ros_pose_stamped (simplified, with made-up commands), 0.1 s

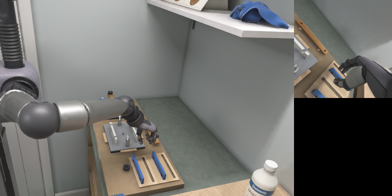R 507 -243 122, 1 1 -100, 100 0 1, 22, tips 12 22 105, 20 57 106, 5 56 105, -8 34 55. Base. Camera 236 -925 679, 31 84 -45, 95 -31 9
pose: {position: {x: 0.5068, y: -0.2429, z: 0.1223}, orientation: {x: -0.707, y: -0.708, z: -0.008, w: 0.001}}
gripper: {position: 0.0222}
thumb: {thumb_x: 0.0122, thumb_y: 0.0218, thumb_z: 0.1047}
index: {index_x: 0.0201, index_y: 0.0569, index_z: 0.1056}
middle: {middle_x: 0.0048, middle_y: 0.0563, middle_z: 0.1052}
ring: {ring_x: -0.0082, ring_y: 0.0339, ring_z: 0.0551}
base: {forward: 0.0000, left: 0.0000, turn_left: 0.000}

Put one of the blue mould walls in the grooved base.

pose: {position: {x: 0.5388, y: -0.2995, z: 0.1132}, orientation: {x: -0.707, y: -0.708, z: -0.005, w: -0.002}}
gripper: {position: 0.0225}
thumb: {thumb_x: 0.0124, thumb_y: 0.0215, thumb_z: 0.1047}
middle: {middle_x: 0.0048, middle_y: 0.0572, middle_z: 0.1052}
ring: {ring_x: -0.0082, ring_y: 0.0339, ring_z: 0.0552}
base: {forward: -0.0003, left: 0.0001, turn_left: 0.000}
